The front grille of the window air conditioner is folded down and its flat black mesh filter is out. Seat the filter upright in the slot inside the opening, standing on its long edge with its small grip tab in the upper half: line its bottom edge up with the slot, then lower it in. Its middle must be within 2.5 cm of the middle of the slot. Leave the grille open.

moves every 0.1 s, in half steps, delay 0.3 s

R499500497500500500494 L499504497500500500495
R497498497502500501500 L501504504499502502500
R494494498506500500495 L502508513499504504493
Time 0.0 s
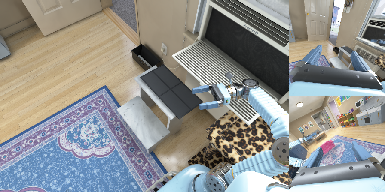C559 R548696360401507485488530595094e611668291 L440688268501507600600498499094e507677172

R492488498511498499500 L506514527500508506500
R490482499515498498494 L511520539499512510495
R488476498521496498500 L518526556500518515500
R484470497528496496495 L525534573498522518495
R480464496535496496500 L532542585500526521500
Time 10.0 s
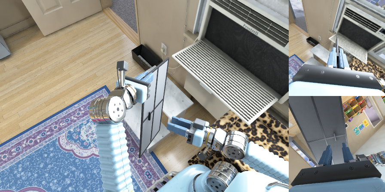C559 R516677324412518543453455424034e631686256 L499639352546545577589484457010e480664243

hold
hold
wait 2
L499506496
hold
hold
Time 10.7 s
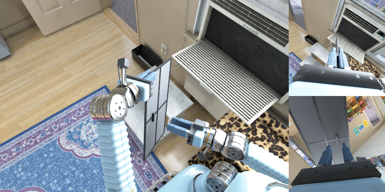C559 R516677324412518543454455424034e631686256 L500638352546545576589483457010e480664245

hold
R477506505502500501496
R457510516502502501493
R445514522
R444514524500502500497
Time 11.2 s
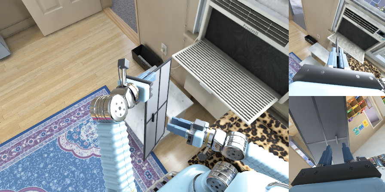C559 R514678325411518543454455423030e630685257 L500638352546545576589483457010e480664244

R450512520
R459510517
R470506509
R477504505
R487502500
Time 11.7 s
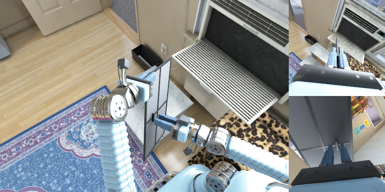C559 R502681331412518544453455424024e621675264 L500638352546545576589483457010e480664244

hold
hold
R497500497500500500476
hold
hold
hold
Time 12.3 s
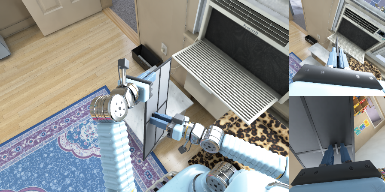C559 R499681332412518544453455424024e618673266 L500638352546545576589483457010e480664244

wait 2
L499504496500500500540
L499504496500500500540
L499502496500500500540
L499502496501500498531
hold
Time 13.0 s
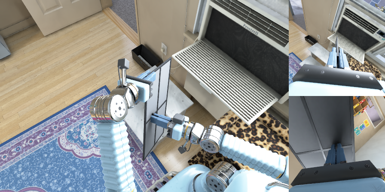C559 R499681332412518544453455424007e618673266 L500638352546545577589483457017e480664244

L499504496500500500500
L496502492
L491498482
R501494503501502503500 L481490467
R508484515503508505500 L470484449
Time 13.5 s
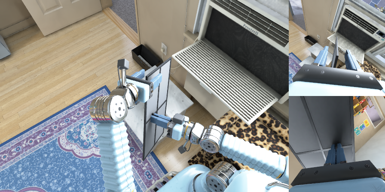C559 R499681332412518544453455424007e618673266 L500638352546545577588483457055e480664244

R515474532505514512500 L459476431
R520462548505520516500 L449470415
R529456561506526521500 L448468412
R535450570507530523500 L454472420
R539452571509530526500 L465480439
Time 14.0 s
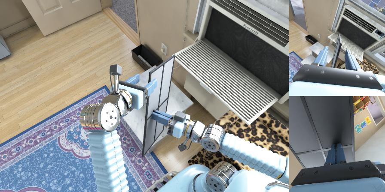C559 R501678337414512549451454426007e617673264 L493634341546545577589483457055e476663235

R539454569509530526500 L476488457
R542458566507532525500 L485494474
R543460564507532525500
R545462562507532525500
R546466561507530525500
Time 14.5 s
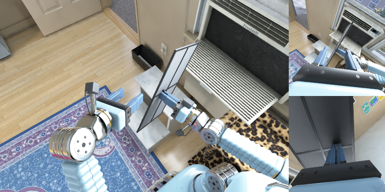C559 R510667355428493569444447436007e609670260 L484628326546545577589483457055e473662229

R549470557507532525500
R550474554506532527500
R551478552504530526500
R551480550505530525500
R554484548505532525500
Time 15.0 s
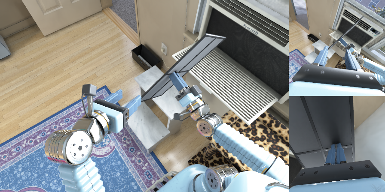C559 R523658371453476585441437449007e600666260 L484627325546545577589483457055e473662229

R555486545507532525500
R556490543505530525500
R558494541505530525500
R559498538505532525500
R560502536505532525500
